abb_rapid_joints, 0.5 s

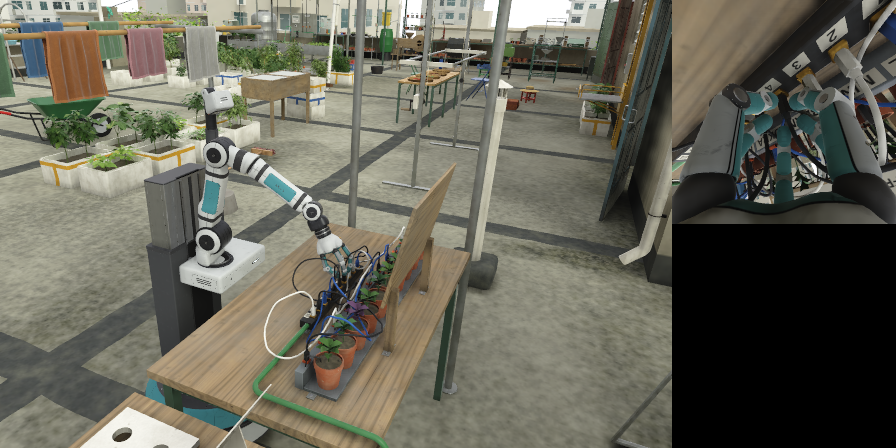R joints -10 2 121 -17 28 29, 596 60 74, 51 -5 -86, 85 -8 52, 32, tips 0 -24 146, 22 -7 146, 14 19 146, -14 20 146, -21 -7 146. Torso joints 479. Base. Camera 1230 -1438 983, -37 84 -40, 91 42 3
MoveAbsJ [-10.0,2.1,121.0,-17.5,27.8,29.0], vmax, fine, tool0;
g_MoveTo 32.4;
Set_thumb [0.0,-24.4,146.0];
Set_index [21.7,-6.8,146.2];
Set_middle [13.9,19.3,145.6];
Set_ring [-14.2,19.7,145.7];
Set_little [-21.5,-6.7,146.0];
Set_torso [479.4];
Set_base [0.0,0.0,0.0];

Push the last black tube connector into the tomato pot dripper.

MoveAbsJ [-11.7,-8.5,122.4,-14.9,36.9,26.9], vmax, fine, tool0;
g_MoveTo 37.4;
Set_thumb [0.0,-26.9,146.3];
Set_index [25.3,-7.8,147.0];
Set_middle [15.4,21.6,146.3];
Set_ring [-16.2,21.7,146.7];
Set_little [-24.8,-8.0,146.8];
Set_base [-0.4,0.0,0.0];
